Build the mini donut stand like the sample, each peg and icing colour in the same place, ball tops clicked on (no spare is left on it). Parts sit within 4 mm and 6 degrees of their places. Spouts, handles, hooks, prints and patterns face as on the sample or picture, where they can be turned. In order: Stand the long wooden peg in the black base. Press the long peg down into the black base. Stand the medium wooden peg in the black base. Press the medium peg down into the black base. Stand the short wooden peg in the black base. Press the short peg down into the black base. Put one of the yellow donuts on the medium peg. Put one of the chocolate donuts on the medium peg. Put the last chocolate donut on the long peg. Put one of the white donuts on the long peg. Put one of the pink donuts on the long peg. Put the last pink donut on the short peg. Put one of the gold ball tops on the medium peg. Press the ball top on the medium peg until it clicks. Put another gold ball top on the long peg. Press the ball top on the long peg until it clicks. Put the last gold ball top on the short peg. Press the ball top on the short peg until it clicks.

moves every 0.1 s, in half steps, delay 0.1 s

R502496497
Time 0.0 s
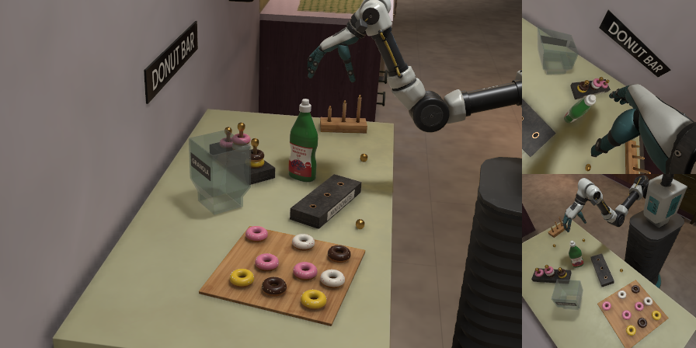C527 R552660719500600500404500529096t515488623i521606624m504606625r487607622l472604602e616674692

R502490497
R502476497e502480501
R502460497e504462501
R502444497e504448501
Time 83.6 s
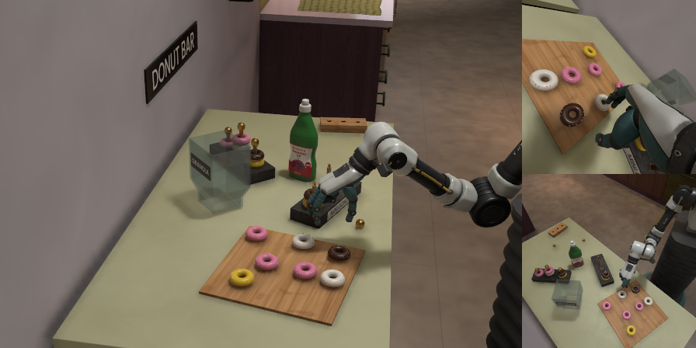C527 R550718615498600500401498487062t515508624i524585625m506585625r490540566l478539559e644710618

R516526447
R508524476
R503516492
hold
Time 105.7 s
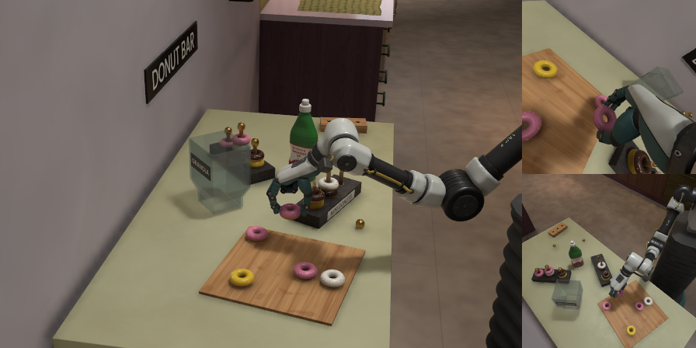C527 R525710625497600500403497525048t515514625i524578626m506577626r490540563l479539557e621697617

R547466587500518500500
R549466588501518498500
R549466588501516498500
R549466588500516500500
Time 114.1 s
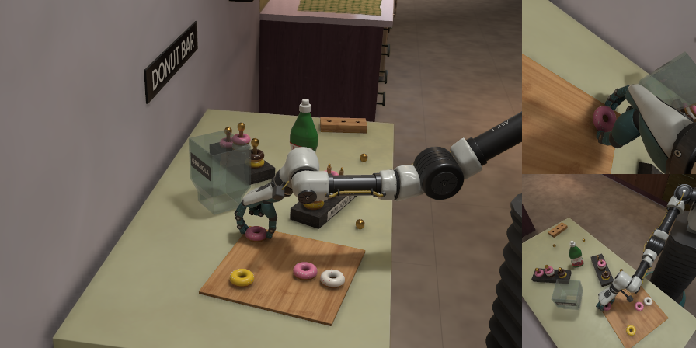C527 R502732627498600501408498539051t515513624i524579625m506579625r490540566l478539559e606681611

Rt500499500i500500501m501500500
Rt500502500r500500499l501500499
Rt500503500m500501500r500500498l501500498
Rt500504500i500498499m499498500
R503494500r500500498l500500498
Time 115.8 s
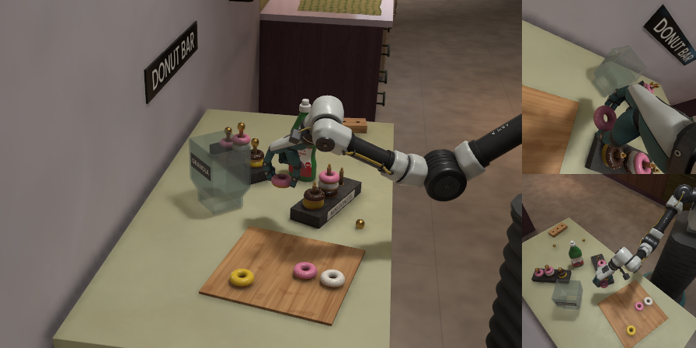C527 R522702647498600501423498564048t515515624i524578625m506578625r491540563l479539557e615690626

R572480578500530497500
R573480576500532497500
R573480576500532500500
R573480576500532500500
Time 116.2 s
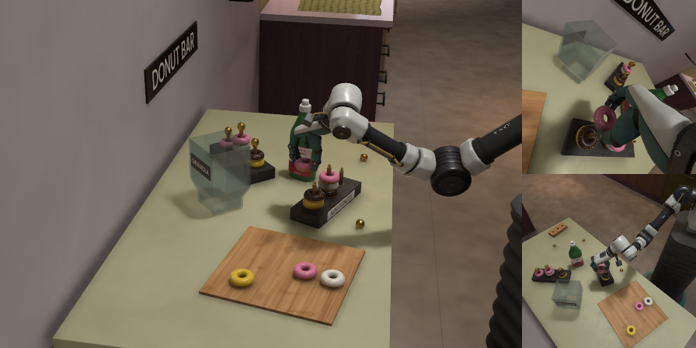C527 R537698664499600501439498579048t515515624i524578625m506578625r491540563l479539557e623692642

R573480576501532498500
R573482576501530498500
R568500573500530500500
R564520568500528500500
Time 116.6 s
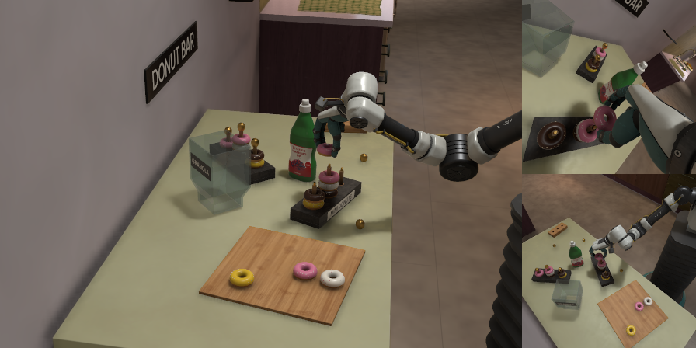C527 R552695680499600502458498591048t515515624i524578625m506578625r491540563l479539557e634688661

R547548547498520499500
R527564525500510500500t499503500i500498500
R511560508501504498500
R503540500t500503500
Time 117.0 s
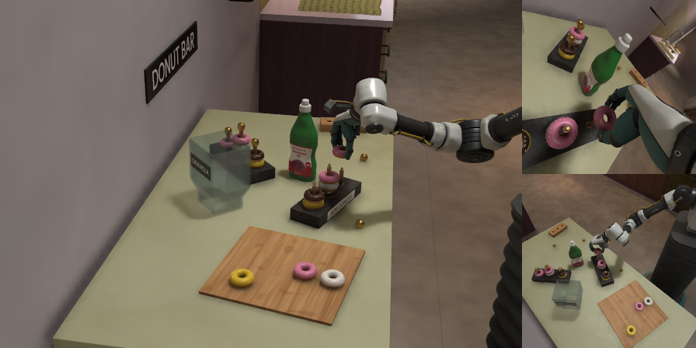C527 R561706689499600502470498595047t514515624i524577625m506578625r491540563l479539557e645687669

R500518497
R500506497500500500500m500498499
R501498498
hold
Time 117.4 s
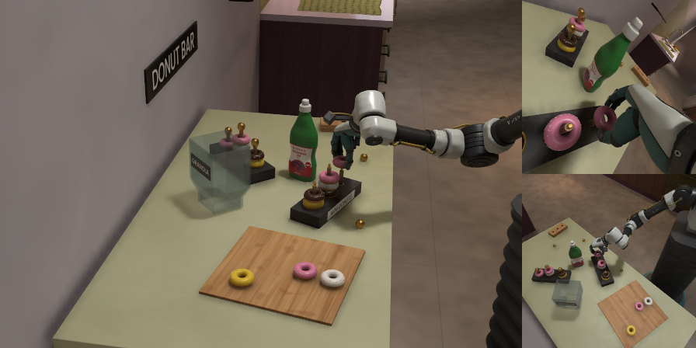C527 R561711689500600502470498596047t514515624i524577625m506577625r491540563l479539557e645689668

R501498498
R502508497
R504518495
R504524495
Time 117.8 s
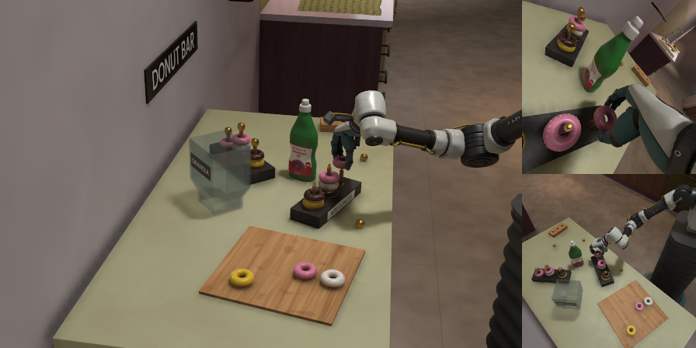C527 R561712689500600502470498596047t514515624i524577625m506577625r491540563l479539557e646689667

R500526497
R501532498
R500536497
R501534496
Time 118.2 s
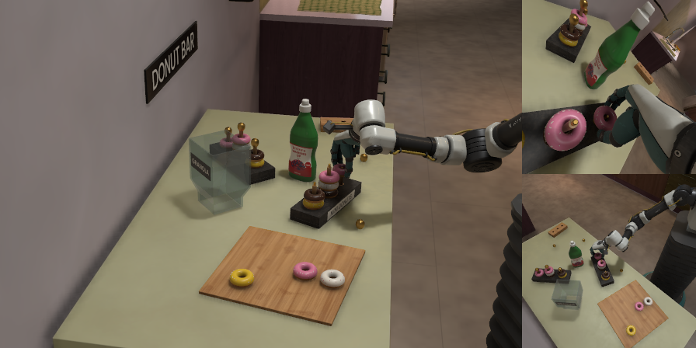C527 R561719689500600502470498596046t515515624i524577625m506577625r491540563l479539557e647692665

R501530496i500499500m500499500
R501516498t500501500i500499500
R501504498t500499500i500501500m500501500
Rt500496500i500503500m500503500
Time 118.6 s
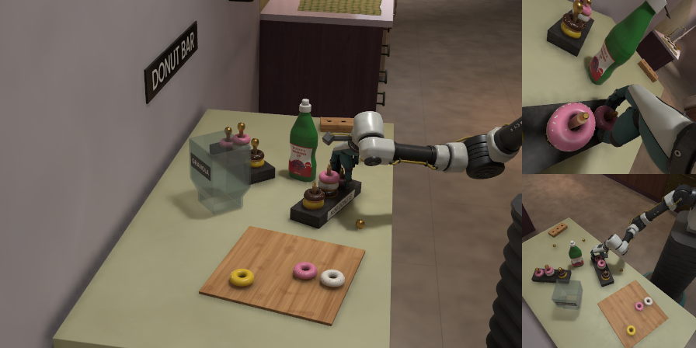C527 R561725689500600502470498596047t514515624i524577625m506577625r491540563l479539557e648694663

Rt500494500i500506500m500506500
Rt500493500i500507500m500507500r500500501l500500501
Rt500496500r500500502l500500502
hold
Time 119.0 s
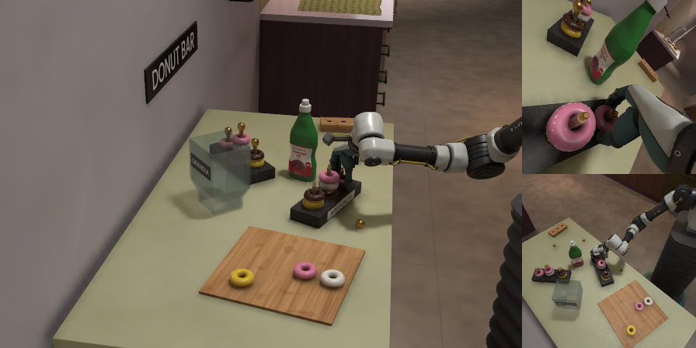C527 R561725689500600502470498596059t514509624i524584625m506584625r491540563l479539557e648694663

Rr500500502l500500502
Rt501500500
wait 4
R500496497
hold
hold
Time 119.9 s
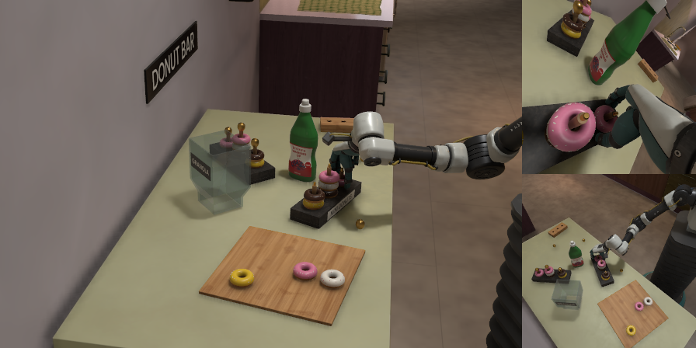C527 R561725689500600502470498596061t515508624i524585625m506585625r491540566l479539559e648694663

hold
R501482498
R501464498
R501438498
R505420494500498500500t500506500i500494500m500494500
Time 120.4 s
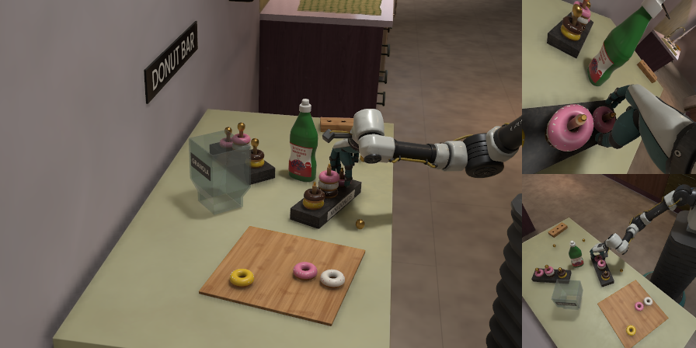C527 R561720689500600502470498596061t515508624i524585625m506585625r491540566l479539559e647692665

R521426468500490500500t500512500i500488500m500488500
R538450441500480500500t500512500i500488500m500488500
R549482420500472500500t500502500i500499500m500497500
R549504407500466500500t500508498i499496499m500497499r499500499l500500499
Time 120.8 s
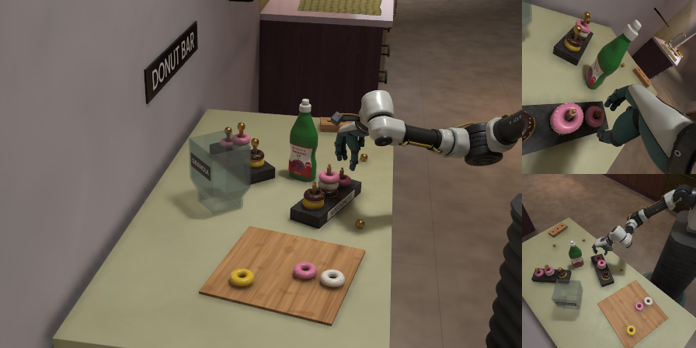C527 R565708681499600502461498592039t515519625i524574625m506574625r491540566l479539559e652688671

R536518397498464499500t500502500i500497500m500497500r499500500l501500500
R518520391498464499500t500503500
R499522390500466500500t500505500i500498500m500498500
R487526396500468500500t501518496i499492498m500492498r500501498l500500498
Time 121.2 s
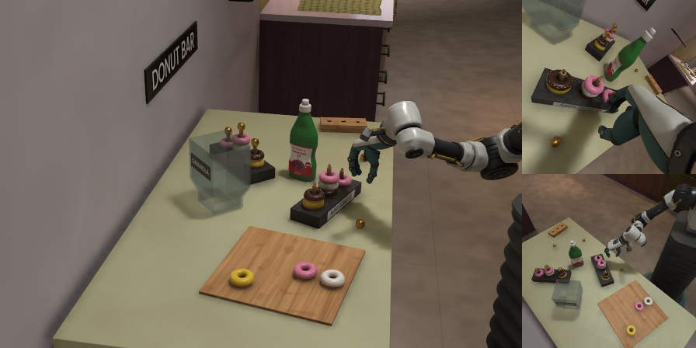C527 R572711660499600501439498579034t515522624i524571625m506571625r490540566l479539559e656703654

R485544419500476500500t500504500i500497500m500498500r501500500l500499500
R490560446500482500500t500495501i500501501m500501501r500500501l500500501
R497558473
R500542490
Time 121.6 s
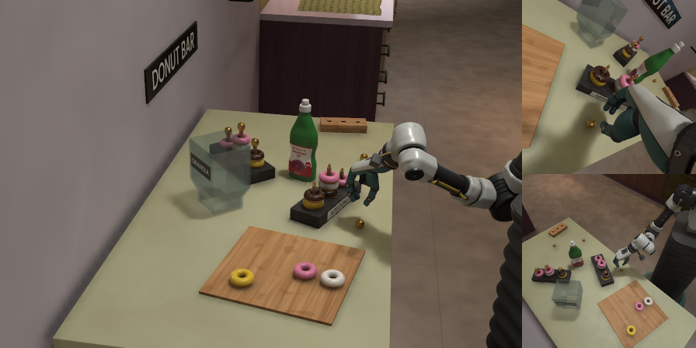C527 R569722645499600501427498568027t515527624i523569625m506569625r490540566l479539559e659711635

R501520498
R501504498500500500500
hold
hold
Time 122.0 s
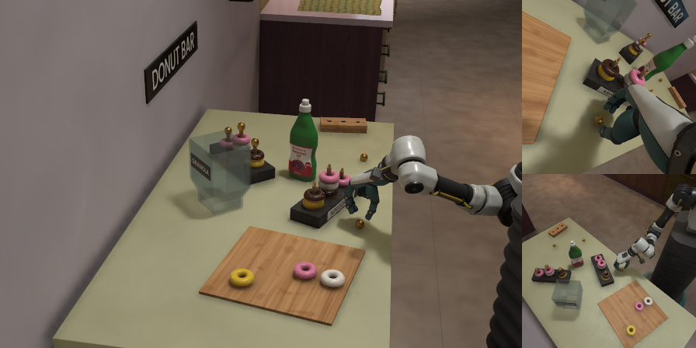C527 R569726645499600501427498568032t515523624i523570626m506570625r490540566l479539560e660712635

hold
hold
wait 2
R501506498
R501516498
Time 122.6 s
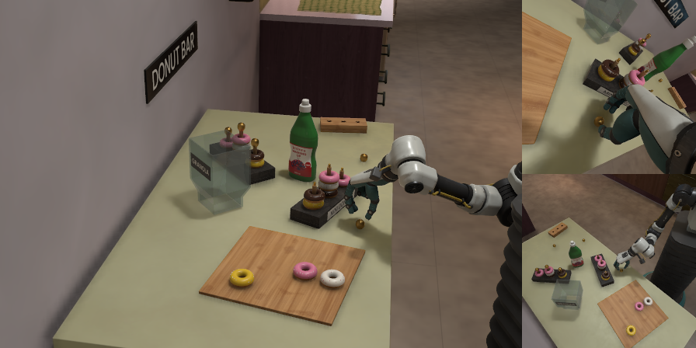C527 R569726645498600501427498568032t515523624i523570626m506570625r490540566l479539560e660712635

R501524498
R501528498t500505500i500494500m500495500
R501526498
R501520498t500505500i500494500m500495500
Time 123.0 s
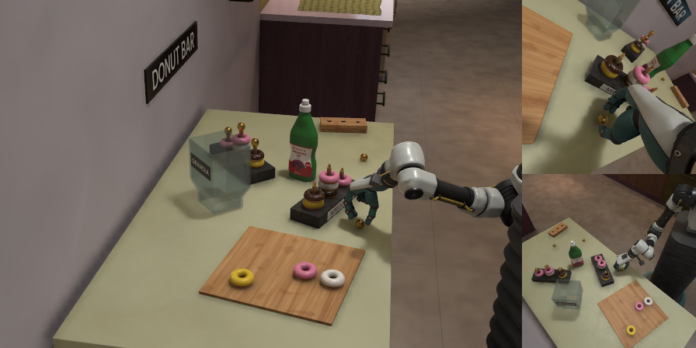C527 R569732645499600501427498568027t515525624i523567626m506568625r490540566l479539560e663712634

R500510500t500504500i500494500m500495500
Rt500504500i500494500m500495500
R500498497t500499500i500498500m500495500
Rm500495500
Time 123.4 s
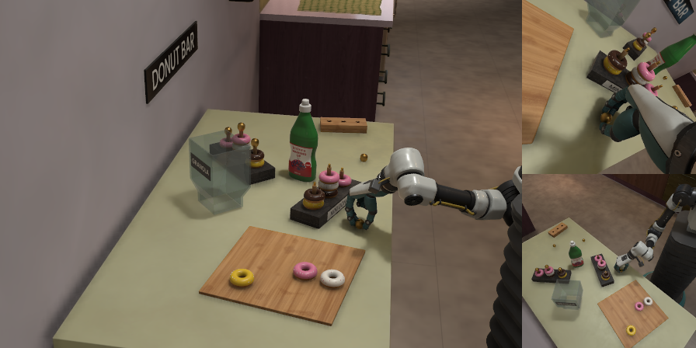C527 R569734645498600501427498568018t515529625i524562626m506562626r490540566l479539560e664712634

Rt500505499i500496499m500499499l500500499
Rt501512497i499494498m500498498r500500498l500500498
Rt501513497i499494498r500500497l501500497
Rt501511497i499494498
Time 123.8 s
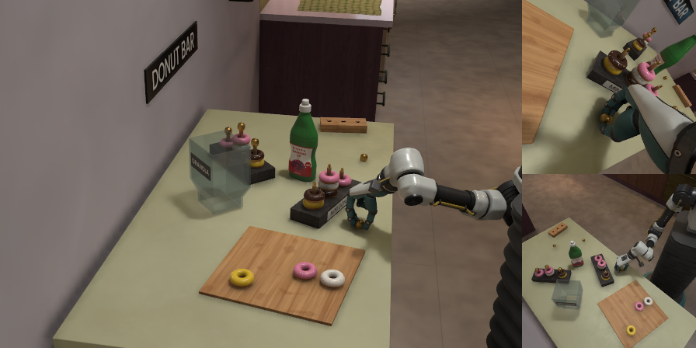C527 R569734645499600501427498568016t515529624i524561626m507561625r490540565l478539559e664712634

R501490498i499493498m500496499r500500497l501501497
R501476498r500500497
R496456499l500500498
R492436501500498500500r500500497l500500498
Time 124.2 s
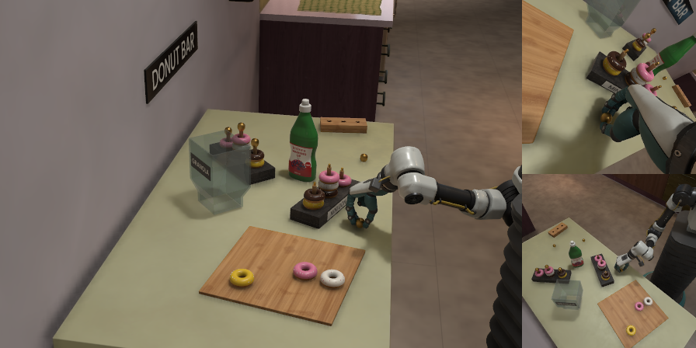C527 R569731645499600501427498568016t515530624i524561626m507561625r490540561l479540555e662712634

R481420506500496500500t502511497l500500498
R464414511500494500500r500501497l500501498
R447416518501492498500i499492498m499495498l500501498
R435426524501490498500r500501498l500501498
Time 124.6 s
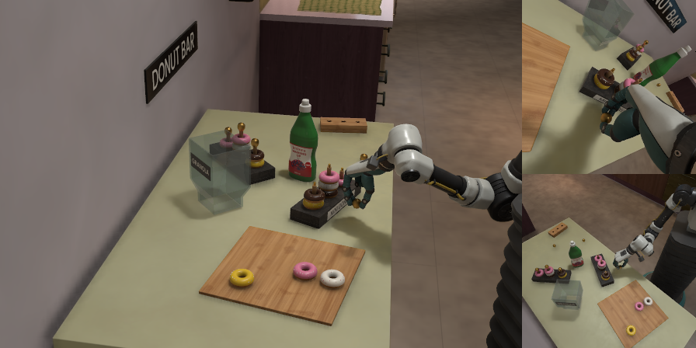C527 R563715647498600501425498566016t515530624i524561626m507561625r490541558l478541553e649707640

R428434527500488500500t502512497r500501498
R424438529500486500500i498492497l500501499
R425448527500488500500t502513497r500501499
R432464524500488503500r500502499
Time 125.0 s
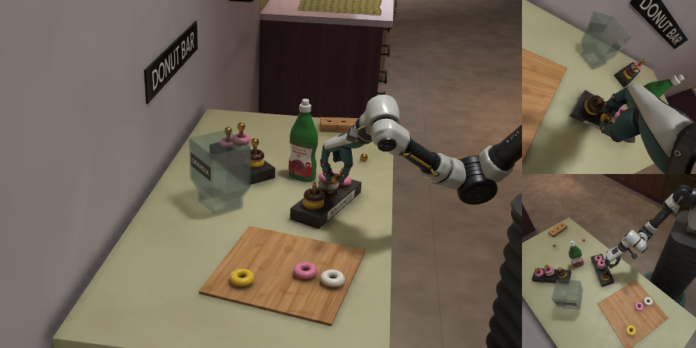C527 R548702654499600501419499559015t515530624i524560626m506561625r490542556l478542551e633698644

R450486518500490503500
R477510508
R494518501
hold
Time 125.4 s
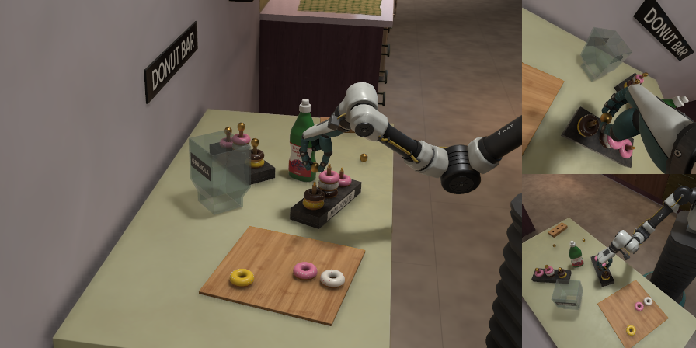C527 R539701657499600501416499554015t515530624i524560626m506561625r490543556l478542551e629695645

hold
hold
hold
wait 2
R504496498
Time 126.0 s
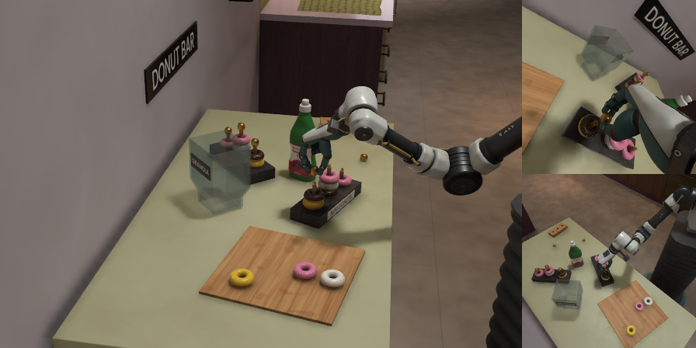C527 R539702657498600501416498554015t515530624i524560626m506561625r490543556l478542551e629695644

hold
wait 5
R504506495
R505514494
R505518494
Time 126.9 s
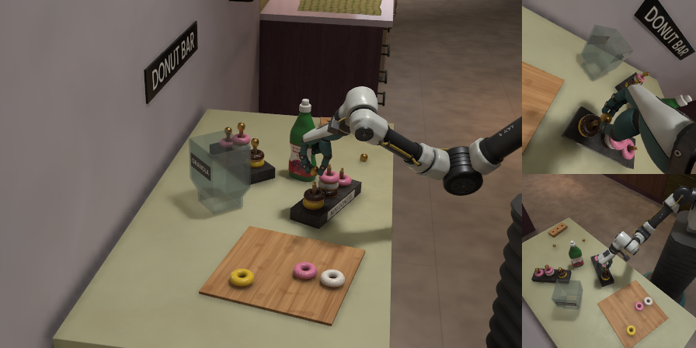C527 R539703657498600501416498554015t515530624i524560626m506561625r490543556l478542551e630696644

R504514495
hold
R502500497
hold
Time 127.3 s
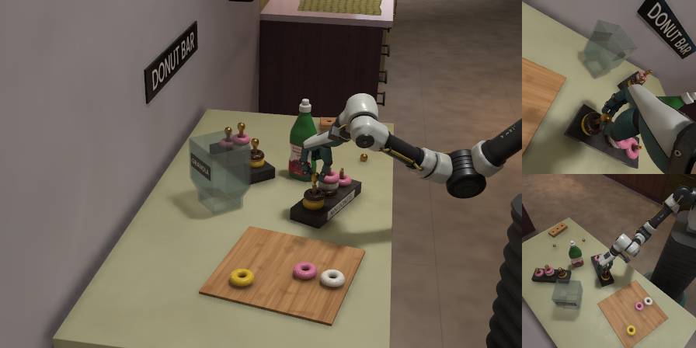C527 R539706656498600501416498554015t515530624i524560626m506561625r490543556l478542551e631697644

hold
R503498500
R503500500
R503500500
R501500498
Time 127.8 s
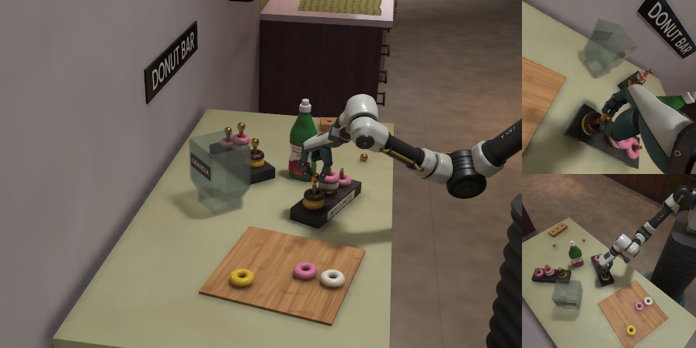C527 R539707656498600501416498554015t515530624i524560626m506561625r490543556l478542551e632697644

R501502498
R501502498
hold
hold
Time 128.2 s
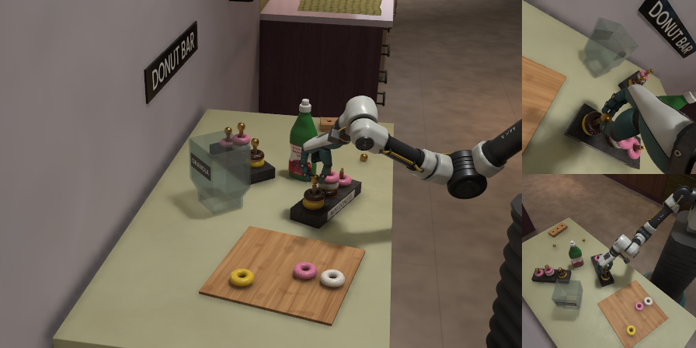C527 R539708656498600501416498554015t515530624i524560626m506561625r490543556l478542551e632698644

hold
R502502497t500507498i499495498m500498499
R502504497t499500500i500499500m500499500
Rt500498500i500502500m500502500
R503496500t501496500i500504500m500504500
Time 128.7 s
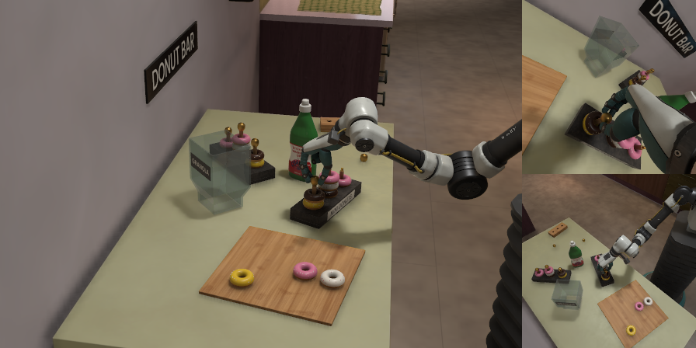C527 R539709656498600501416498554017t515528625i524561626m506561625r490543556l478542551e632698644

R503482500t501493500i500510500m500508500r500499502l500499501
R505466496t500495500i500508500m500507500r500496504l501498505
R520464487t500498500r500499505l500499503
R533476479t500501500i499501500r500499503l501499505
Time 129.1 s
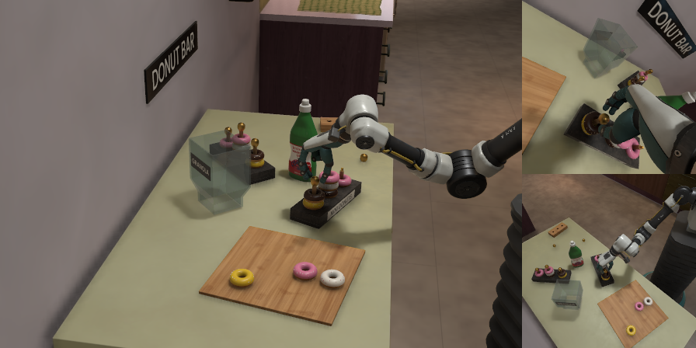C527 R540705656498600501416498554031t515523625i524570626m506569625r490541559l478540554e631697644

R527496483501500498500r499501504l501499504
R516510489i500499500
R506518495r500501503l500499502
R504520498r500500502l500500502
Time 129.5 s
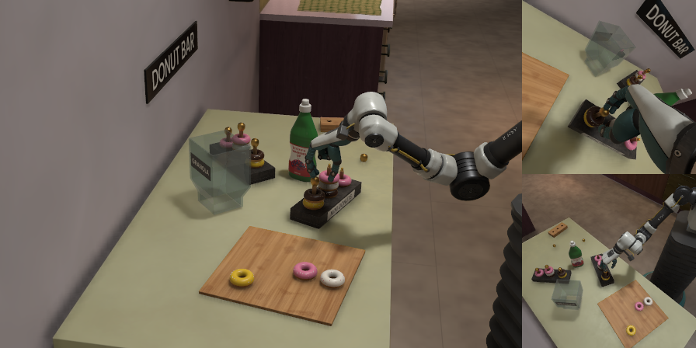C527 R544704653498600502416497554031t516524625i524570626m506569625r490541563l479539558e634699643

R504520498l500500501
Rm501501501r500499501
Ri499499500r500499501
Ri499499499
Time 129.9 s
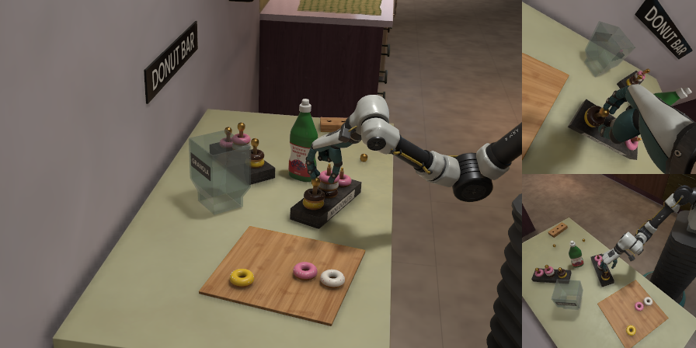C527 R544705653496600502416496554030t516524625i524570626m506569625r490541565l478539559e635699644

R501516498t499499499i499500499m501503501
R501504498t499499500
R505486496m501504502
R513456492m500504502
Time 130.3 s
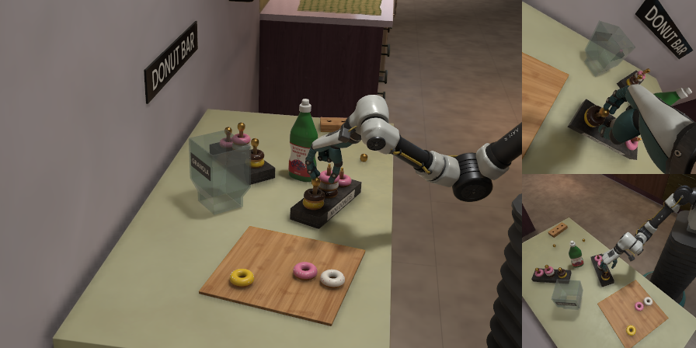C527 R545705653498600502416497554032t515523624i524571625m507569625r490540566l478539559e634699644

R524428491i499499501
R533416489i500500501m499499500
R537420487m500498499
R528438489
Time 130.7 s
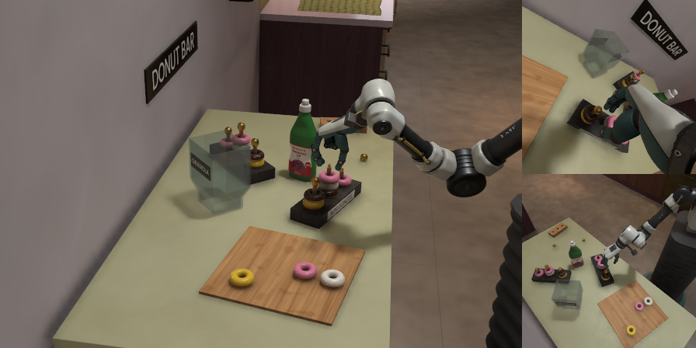C527 R549691652498600501416498554033t515523625i523570626m506572626r490540566l478539559e630696646

R518458493
R508480496
hold
R502496497
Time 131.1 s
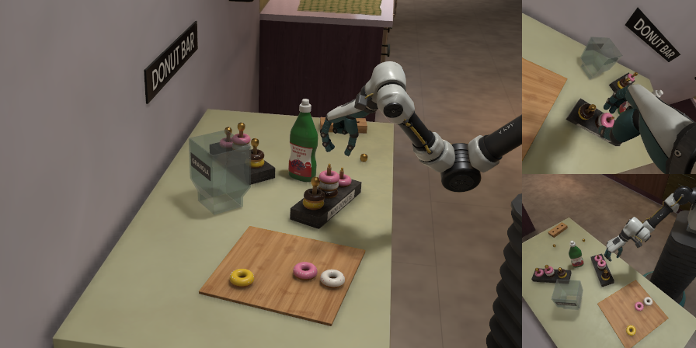C527 R553684651499600501416498554033t515523625i523570626m507570625r490540566l478539559e628694646

hold
hold
B499498500
B497494501
B495489502
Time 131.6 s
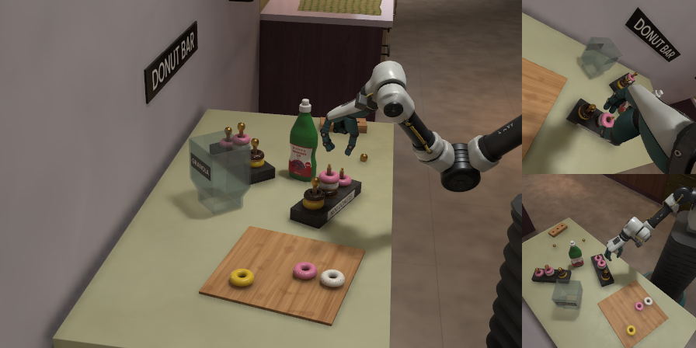C527 R553684651499600501416498554033t515523625i523570626m507570625r490540566l478539559e628694647

B493484503
B491480503
B489476504
B488472505
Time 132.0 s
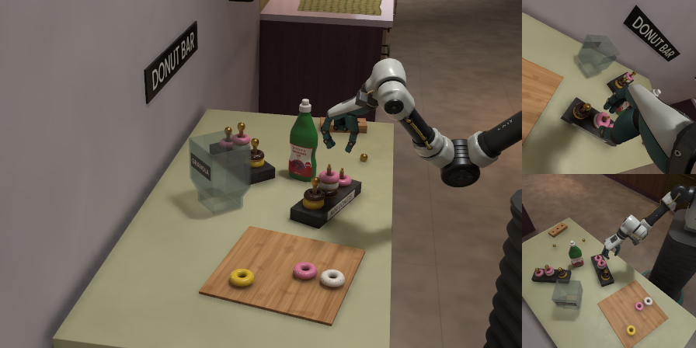C527 R554684658499600501416498553033t515523625i523570626m507570625r490540566l478539559e630694657

B486469505
B485466505
B484464506
B483462506
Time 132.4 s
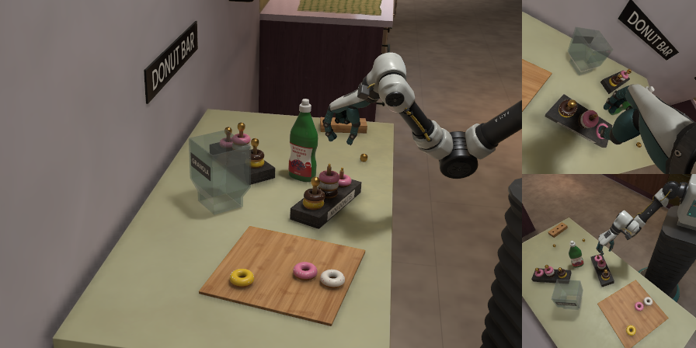C527 R556684671499600501415498552033t515523625i523570626m507570625r490540566l478539559e632694671

B482460506
B482459507
B481458507
B481458507
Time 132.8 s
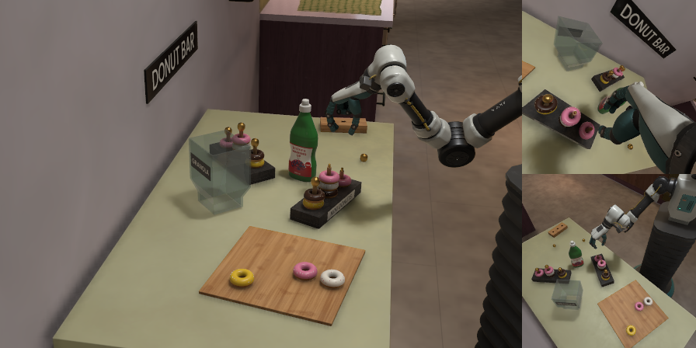C527 R559684687499600501414498550033t515523625i523570626m507570625r490540566l478539559e635694688

R502496497 B482459506
B483461506
B483462506
B484464506
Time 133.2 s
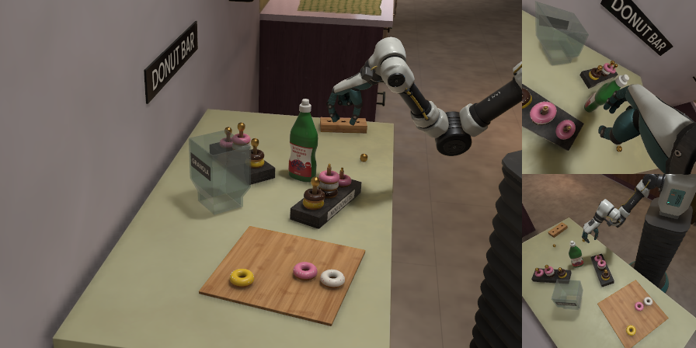C527 R561684704499600501413498549033t515523625i523570626m507570625r490540566l478539559e637694706

B485467506
B487470505
B488473504
B490477504
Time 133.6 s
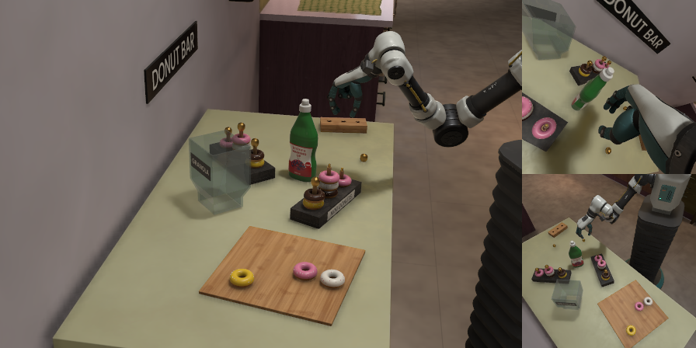C527 R563684717499600501412498547033t515523625i523570626m507570625r490540566l478539559e638694719

B491481503
B493486502
B496490502
B498494501
